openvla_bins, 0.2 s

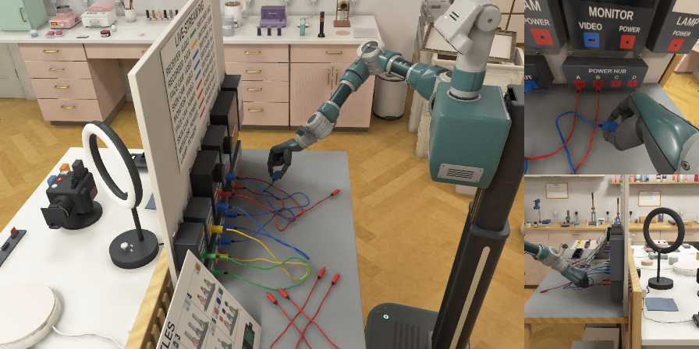R 49 -1 1583, -22 96 15, -87 -26 42, 5, tips 14 33 124, 16 62 126, 7 44 63, -10 42 56, -22 41 51. Base. Camera 972, -3 -81 -58

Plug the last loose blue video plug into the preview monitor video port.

145 122 141 120 105 115 0 128 128 128 128 128 128 128 128 128 128 128 128 128 128 128 128 128 128
